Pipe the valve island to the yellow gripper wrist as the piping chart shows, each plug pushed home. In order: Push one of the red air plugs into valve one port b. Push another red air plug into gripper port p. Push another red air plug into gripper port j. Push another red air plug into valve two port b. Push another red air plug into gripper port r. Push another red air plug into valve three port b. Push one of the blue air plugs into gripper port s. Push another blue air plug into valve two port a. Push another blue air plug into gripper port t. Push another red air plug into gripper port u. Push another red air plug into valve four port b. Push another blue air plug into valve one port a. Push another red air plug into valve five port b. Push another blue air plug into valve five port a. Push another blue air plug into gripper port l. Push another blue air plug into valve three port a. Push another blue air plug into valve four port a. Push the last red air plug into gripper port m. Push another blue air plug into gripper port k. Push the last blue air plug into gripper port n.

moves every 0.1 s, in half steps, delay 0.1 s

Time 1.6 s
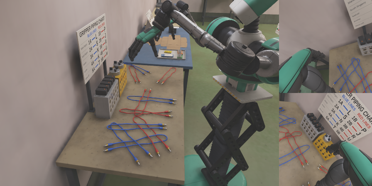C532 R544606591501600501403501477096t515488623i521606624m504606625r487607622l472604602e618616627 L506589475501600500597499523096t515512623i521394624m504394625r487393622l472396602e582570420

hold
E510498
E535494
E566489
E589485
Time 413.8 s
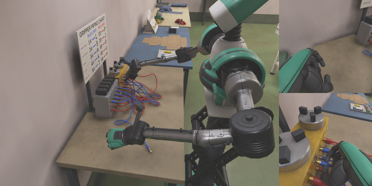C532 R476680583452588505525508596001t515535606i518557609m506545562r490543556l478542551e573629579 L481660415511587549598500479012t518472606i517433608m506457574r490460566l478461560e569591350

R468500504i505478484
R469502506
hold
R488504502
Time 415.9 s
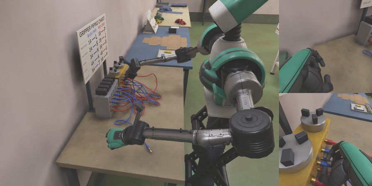C532 R475679583452587504523508597011t518527607i518563606m506543570r490540561l478540554e574629580 L481660415511587549598500479012t518472606i517433608m506457574r490460566l478461560e569591350

Ri499506501r500500502
R503506504r500500502l500501503
R509500504500496500500t499498500i499505502m500500501r500500502l500500502
R519492502500492502500t498500500r500500502
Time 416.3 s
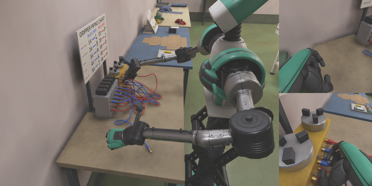C532 R476679583452588504522508597016t518524606i518566606m506543574r490540563l478540559e574629580 L480660415511587549598500479012t518472606i517433608m506457574r490460566l478461560e569591350

R535476499501484506500i499503503r500500502e547482540
R549462490502474508500i499501501r500500502e565470552
R555458471502464508500t500507498i501492497m500500498r500500499l501500499e574464553
R553462449501458506500t502513496i503485493m500500497r500500497l501500497
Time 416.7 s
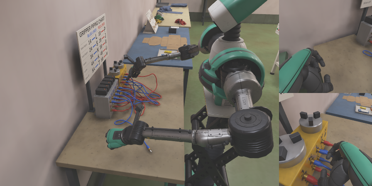C532 R483673581448586498509508599016t517525606i517568609m506543574r490540565l478539559e587624590 L480660415511587549598500479012t518472606i517433608m506457574r490460566l478461560e569590350

R541474419503452504500t500501500i500498499m500500501r500500501l501500500
R528488395502448502500i499505502l500500501
R522498382502444498500t500494502r500500502
R519500378502444498500t500498501r500500501l500500501e500500500
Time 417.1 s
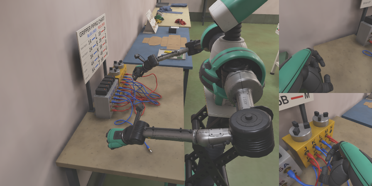C532 R492669562450585480473506596010t517528606i518564607m507543574r490540566l479539559e594621593 L480660415511587549598500479012t518472606i517433608m506457574r490460566l478461560e569590350

R521500376504446497500e491506496
R520500374504446499500e486512491
R518500374502444500500
R518500374502446500500
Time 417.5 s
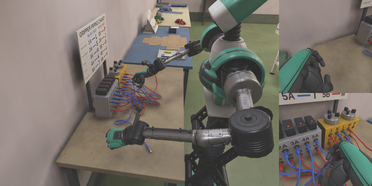C532 R497669531465586463434505575012t517528606i517566607m507543574r490540566l479539560e591624591 L480660415511587549598500479012t518472606i517433608m506457574r490460566l478461560e569590350

R519506376502446500500
R519512376502446500500e466522474
R517518378502446502500e462522471
R517524378500448502500e461524465
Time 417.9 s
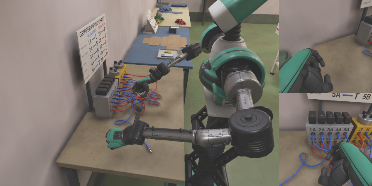C532 R502670508479587455412504548012t517528606i517566607m507543574r490540566l479539560e584629586 L480660415511587549598500479012t518472606i517433608m506457574r490460566l478461560e569590350

R517528378500448502500e459524459
R517528378500448502500e454522454
R517530378500448502500e450520451
R517530377498448500500e446516443
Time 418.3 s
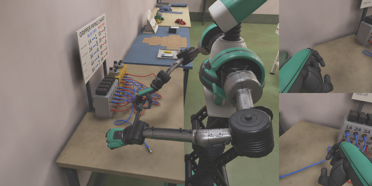C532 R506676481496587451401502511012t517528606i517566607m507543574r490540566l479539560e574634576 L480660415511587549598500479012t518472606i517433608m506457574r490460566l478461560e569591350

R517528377498448500500e443510438
R515528381498448502500e442502434
R513536400500456502500e451502436
R509544421500466502500e463502444
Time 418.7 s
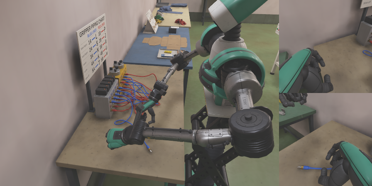C532 R511683456514587452404500473012t517528606i517566607m507543574r490540566l479539560e562635562 L480660415511587549598500479012t518472606i517433608m506457574r490460566l478461560e569590350

R507554452498480500500e482508459
R502556479498492500500
R500548498
R498534502
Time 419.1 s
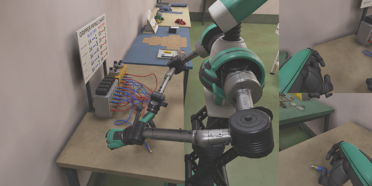C532 R513693447520587454408500460012t517528606i517566607m507543574r490540566l479539560e561637555 L480660415511587549598500479012t518472606i517433608m506457574r490460566l478461560e569590350

R498516502
hold
hold
hold
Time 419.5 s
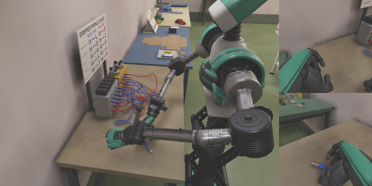C532 R513697447519587454408500460012t517528606i517566607m507543574r490540566l479539560e561638555 L480660415511587549598500479012t518472606i517433608m506457574r490460566l478461560e569590350

R500508498500498500500
R501518494
R500526488500496500500
R501532484502496500500
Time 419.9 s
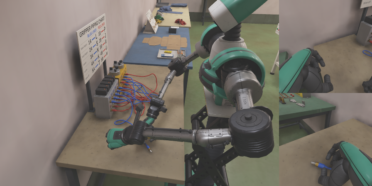C532 R513700446520587455409500459012t517528606i517566607m507543574r490540566l479539560e561639553 L480660415511587549598500479012t518472606i517433608m506457574r490460566l478461560e569590350

R500532488502496500500
R501528494t500503500i500498500
R500520498t500505500i500495500
R502512500
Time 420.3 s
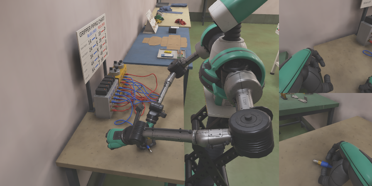C532 R513706444521587456410500457009t517530606i518564607m507543574r490540566l479539560e560640549 L480660415511587549598500479012t518472606i517433608m506457574r490460566l478461560e569590350

Ri500495500
R500506502500500500500i501496500
Rt500501501i501496501
Rt500502501i501496501
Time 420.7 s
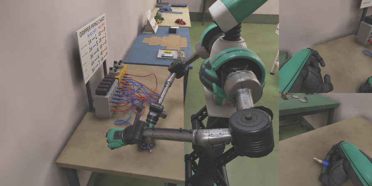C532 R513706444521587455410500457004t518532606i519559608m507543574r490540566l479539560e561640549 L480660415511587549598500479012t518472606i517433608m506457574r490460566l478461560e569590350

Rt500503499i500497499
Rt501512494i502489493m500500497r500501498l500500498
Rt502520489i504482488r500500497
R500500502t502521488i504480487m500500497r500500497l501500497
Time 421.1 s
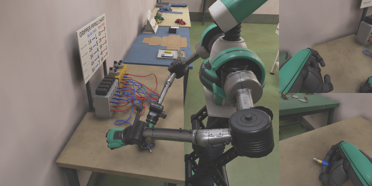C532 R513706444521587455410500457001t519534605i519557607m507543572r490540564l479539558e561640549 L480660415511587549598500479012t518472606i517433608m506457574r490460566l478461560e569590350

R500492502m500500497r500500497
R500472502t502521488m500500497r500500497l501501497
R500450500t502517491i504484490m500500497r500500497e489484516
R501434504500502500500t501513494i502488493m500500497r500500497l500500498e488478523
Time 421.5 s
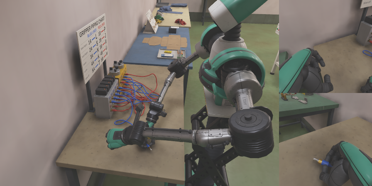C532 R513699444521587455410500457000t518535606i519557607m507543568r490540561l479540555e560639551 L480660415511587549598500479012t518472606i517433608m506457574r490460566l478461560e569590350

R501426514500506498500t501509496i502491495m500500497r500500497l500500498
R499432537500514498500t501512494i501488493m500500497l500500498
R498446562502522498500t502515492i499486492m500500497r500501497l500501498
R498460586501532496500t503517490i500484490l500501498
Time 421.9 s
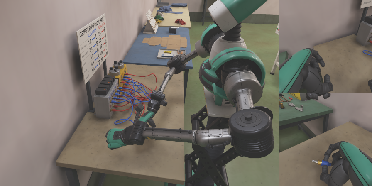C532 R512687451517587454406501467000t516535606i523556608m507544565r490540558l479540553e562636560 L480660415511587549598500479012t518472606i517433608m506457574r490460566l478461560e569590350

R497470600501538496500t504519489i499483489m500501498
R497476609501540496500t505520487i503480486r499501499l500501499e552492567
R497476609499542496500t504521487m500501499r499502499e552484565
R494474607499542496500
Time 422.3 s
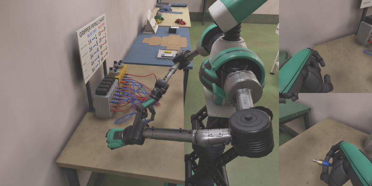C532 R511680473506587450400504495000t517535606i519557608m507545563r490542556l478542551e573634574 L480660415511587549598500479012t518472606i517433608m506457574r490460566l478461560e569590350

R494474607499542496500
R497476609499542496500
R497476609499542494500
R497474609499542494500e541464545
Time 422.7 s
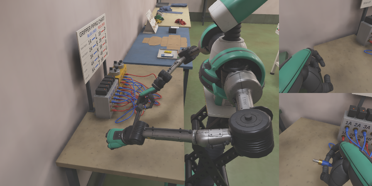C532 R509674499491586450405508529000t516535606i519557608m507545563r490543556l478542551e584630585 L480660415511587549598500479012t518472606i517433608m506457574r490460566l478461560e569590350

R495474609499542496500e539460541
R494474607499542496500e540460537
R494476607499542496500e539458533
R495480609497542496500
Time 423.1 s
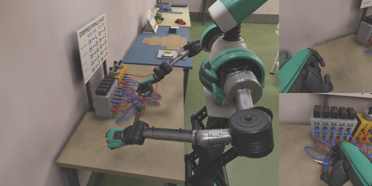C532 R507669519480586453416510554000t516535606i519557608m507545563r490543556l478542551e593621594 L480660415511587549598500479012t518472606i517433608m506457574r490460566l478461560e569590350

R495486609497542496500t504517490i504483489
R495492609497544496500t503513493i503487492m500501498r500501499l500501499
R495496609497544496500t503510496i502490495m500501499
R495500609497544496500
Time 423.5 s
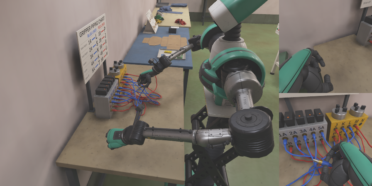C532 R505668545467586460441514579002t517535606i518557608m507546561r490543555l478543550e600613598 L480660415511587549598500479012t518472606i517433608m506457574r490460566l478461560e569590350

R495498609497542496500t502510495l500499500
R495498609498542498500
R495498609498544498500
R495500609498544498500
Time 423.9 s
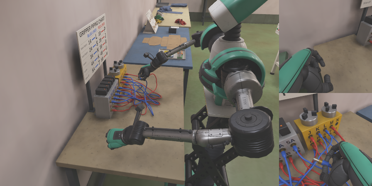C532 R503668566458585469465516592002t517535606i519557609m507546562r490543555l478542550e605608600 L480660415511587549598500479012t518472606i517433608m506457574r490460566l478461560e569590350

R495500609496542499500t501512495i502488493m500499501r500500501l501500501e505480505
R495498609496542499500t501514493i503486491
R495496609496544499500t501511495i503488493
R494498607498544500500t501514494i503486491
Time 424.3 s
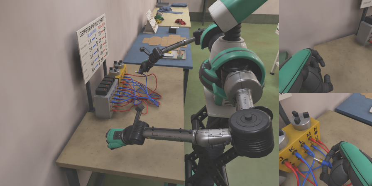C532 R502668590451585481496520598001t517535606i518557608m507545563r490543556l478542551e605605601 L480660415511587549598500479012t518472606i517433608m506457574r490460566l478461560e569590350

R490500604498540500500t501516492i503484489
R478508588498532500500t502518490i504482487
R466514568498524500500t502519489i504481486
R454524544500514500500t502521487i504479484
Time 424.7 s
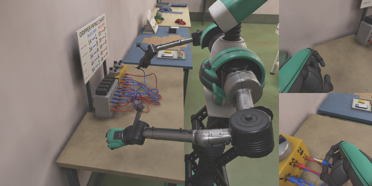C532 R497669609447585491520522596001t517535605i519557608m507545563r490543556l478542551e600609600 L480660415511587549598500479012t518472606i517433608m506457574r490460566l478461560e569590350

R450532524500506500500
R457538510t503521488
R471540506
R482532503e478514490
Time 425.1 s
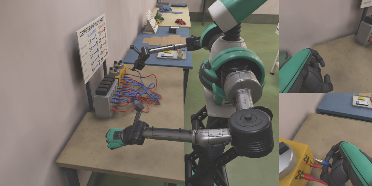C532 R488677613447585492522522595000t517535605i519557608m507545563r490543556l478542551e592616595 L480660415511587549598500479012t518472606i517433608m506457574r490460566l478461560e569590350

R490522502e487506494
hold
hold
hold
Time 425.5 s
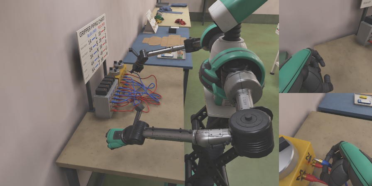C532 R487680613447585493522522595000t517535605i519557608m507545563r490543556l478542551e590617595 L480660415511587549598500479012t518472606i517433608m506457574r490460566l478461560e569590350

R500500500499500496500
R498502500498498492500
R496502501498496488500
R496504501495494485500
R496504503495494483500
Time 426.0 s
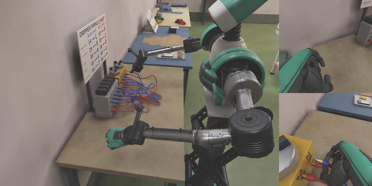C532 R486681613454588490522522595000t517535605i519557608m507545563r490543556l478542551e587618593 L480660415511587549598500479012t518472606i517433608m506457574r490460566l478461560e569590350

R496504501497494482500t502520488
R496502501497496486500
R498500500498496492500
R500500500499498496500
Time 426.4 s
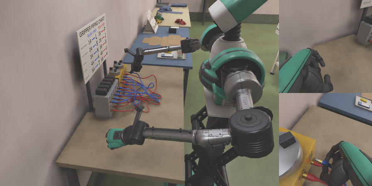C532 R486681613464592487521522595000t517535605i519557608m507545563r490543556l478542551e583618592 L480660415511587549598500479012t518472606i517433608m506457574r490460566l478461560e569590350

R500500500
hold
hold
R498498502498500500500
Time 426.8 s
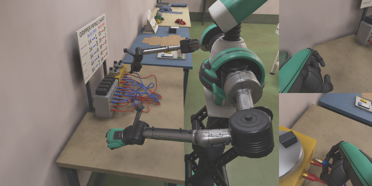C532 R486681613464592487521522595000t517535605i519557608m507545563r490543556l478542551e582618592 L480660415511587549598500479012t518472606i517433608m506457574r490460566l478461560e569590350

R494496503
R491494504
R486496503500500502500
R486498503502504508500t502520489i505479483
